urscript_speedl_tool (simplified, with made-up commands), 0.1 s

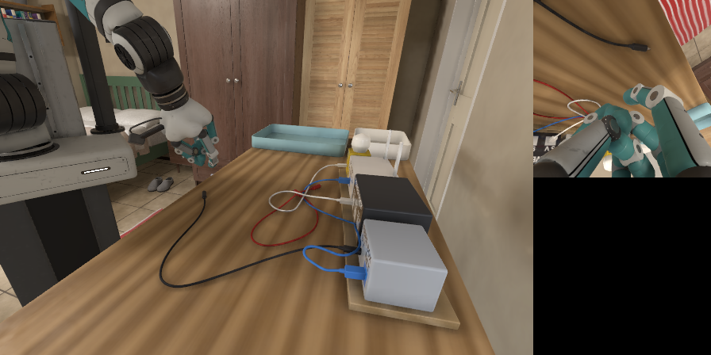R -137 198 559, 24 90 37, 39 -44 81, 25, tips 0 32 89, 15 -5 147, -3 -12 124, 9 -14 107, -16 -5 147. Base. Camera 1162, 0 40 92, 100 -1 0

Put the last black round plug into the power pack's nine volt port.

speedl(in_tool([0.114, 0.023, 0.071, 0.08, 0.35, -0.67]), a=5)
rq_move(204)
set_thumb([0.000, 0.000, 0.000])
set_index([0.000, 0.000, 0.000])
set_middle([0.000, 0.000, 0.000])
set_ring([0.000, 0.000, 0.000])
set_little([0.000, 0.000, 0.000])
set_base([0.000, 0.000, 0.00])
